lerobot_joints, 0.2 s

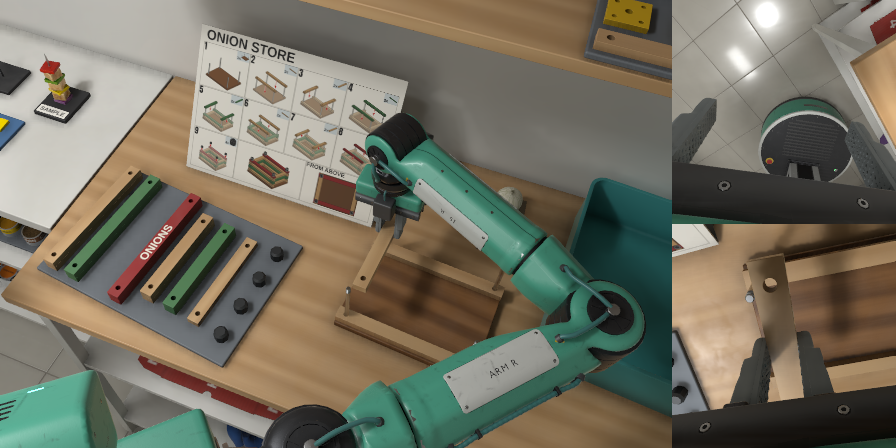R joints 91 91 -84 112 -88 99 70, 430 -545 150, -4 -3 -100, -75 -66 5, 23. L joints 100 42 -90 88 97 -97 46, 646 251 211, 0 0 -100, 0 -100 0, 110. Torso joints 614. Base. Camera -114 -180 1060, 52 -25 -81, -40 -91 2
{"right_j1.pos": 91.0, "right_j2.pos": 90.8, "right_j3.pos": -84.0, "right_j4.pos": 111.6, "right_j5.pos": -88.3, "right_j6.pos": 99.1, "right_j7.pos": 69.5, "right_grip.pos": 21, "left_j1.pos": 100.5, "left_j2.pos": 42.1, "left_j3.pos": -89.8, "left_j4.pos": 88.0, "left_j5.pos": 97.5, "left_j6.pos": -97.5, "left_j7.pos": 46.4, "left_grip.pos": 100, "t1.pos": 614.1, "forward.pos": 0.0, "left.pos": 0.0, "turn_left.pos": 0.0}

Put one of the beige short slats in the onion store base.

{"right_j1.pos": 90.6, "right_j2.pos": 89.1, "right_j3.pos": -83.7, "right_j4.pos": 112.7, "right_j5.pos": -88.0, "right_j6.pos": 98.9, "right_j7.pos": 72.2, "right_grip.pos": 0, "left_j1.pos": 100.5, "left_j2.pos": 42.1, "left_j3.pos": -89.8, "left_j4.pos": 88.0, "left_j5.pos": 97.5, "left_j6.pos": -97.5, "left_j7.pos": 46.4, "left_grip.pos": 100, "t1.pos": 614.1, "forward.pos": 0.0, "left.pos": -0.2, "turn_left.pos": 0.0}
